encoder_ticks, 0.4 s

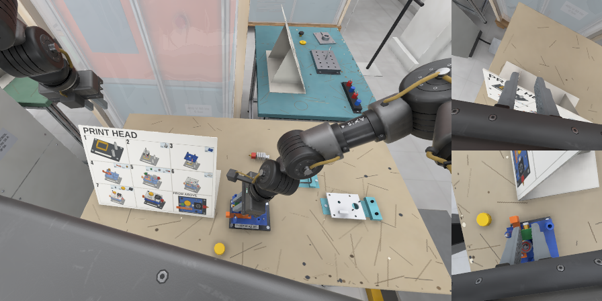R joints 90 3 -126 115 -31 -16 -90, 343 39 966, -8 41 -91, 98 19 0, 17. L joints 139 68 -133 133 -79 -8 -8, 437 464 1194, 36 15 -92, 39 -92 0, 27. Torso joints 891. Base. Head 14 55. Camera 120 18 1576, 55 14 -82, 25 -97 0
3069,2082,609,3359,1697,1863,1020,17,3633,2822,537,3557,1152,1960,1962,27,891,0,0,2048,2212,2675

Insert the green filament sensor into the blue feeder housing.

3045,2088,602,3340,1714,1862,991,0,3633,2822,537,3557,1153,1960,1961,27,891,0,0,2048,2212,2675
